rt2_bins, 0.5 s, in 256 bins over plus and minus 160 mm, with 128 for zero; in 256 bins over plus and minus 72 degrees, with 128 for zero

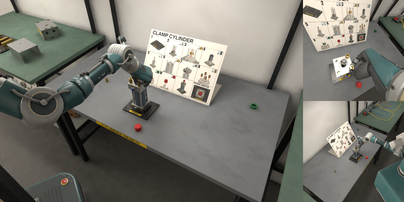R 658 -97 190, -12 36 -93, 95 -22 -20, 1, tips 14 34 124, 17 56 125, 6 46 63, -10 43 56, -22 42 51. Base. Camera 382 -809 771, 31 67 -67, 89 -46 -6

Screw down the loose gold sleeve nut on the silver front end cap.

0 127 128 128 128 128 107 255 128 128 128 128 128 128 128 128 128 128 128 128 128 128 128 128 128 128
